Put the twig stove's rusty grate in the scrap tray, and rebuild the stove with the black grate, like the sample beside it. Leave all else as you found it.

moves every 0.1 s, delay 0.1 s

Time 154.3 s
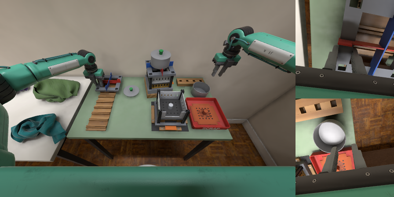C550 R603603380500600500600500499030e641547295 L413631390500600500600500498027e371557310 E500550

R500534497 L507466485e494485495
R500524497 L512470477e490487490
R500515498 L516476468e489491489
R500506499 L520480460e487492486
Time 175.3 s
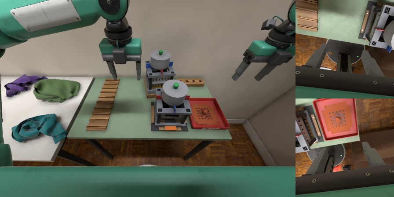C550 R593565330500600500600500498075e655540267 L480562328500600500600500498075e390523318 E500550

hold
hold
hold
hold
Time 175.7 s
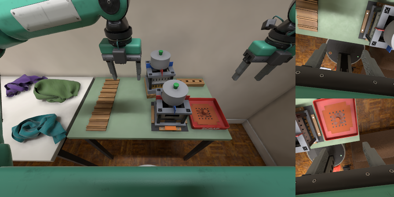C550 R593565330500600500600500498075e655540267 L480562328500600500600500498075e390523318 E500550

hold
hold
hold
hold
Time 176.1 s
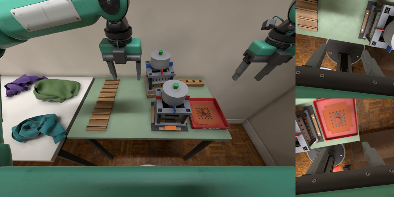C550 R593565330500600500600500498075e655540267 L480562328500600500600500498075e390523318 E500550

done
